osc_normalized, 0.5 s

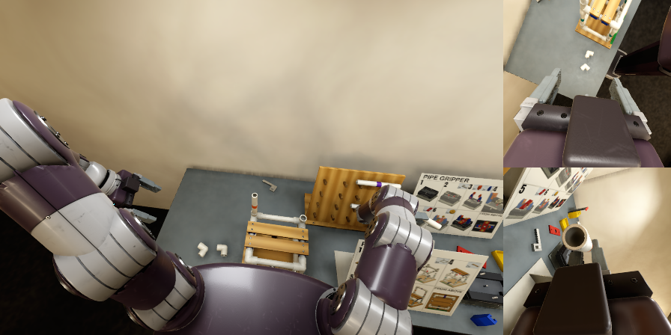R 453 -604 235, 10 -99 -8, 0 -8 100, 20. L 279 343 441, 13 -49 -86, -97 -26 0, 94. Base. Camera 18 9 989, 62 8 -78, 13 -99 0

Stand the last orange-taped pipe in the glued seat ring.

[0.242, -0.031, 0.500, 0.242, -0.353, 0.311, 0.99, 0.001, -0.002, 0.000, 0.000, 0.000, 0.000, -1.00, 0.000, 0.000, 0.000]
